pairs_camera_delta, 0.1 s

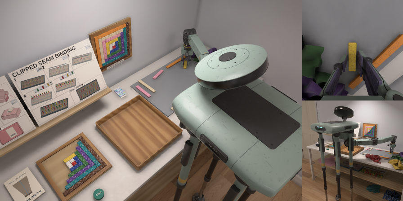R 253 -279 1843, -2 67 74, -99 -13 10, 29. Base. Camera 1203, 2 -67 -74

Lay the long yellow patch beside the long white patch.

position x=+1 y=+0 z=+0 rotation rx=+0.2 ry=+0.0 rz=+0.1 grip=-18
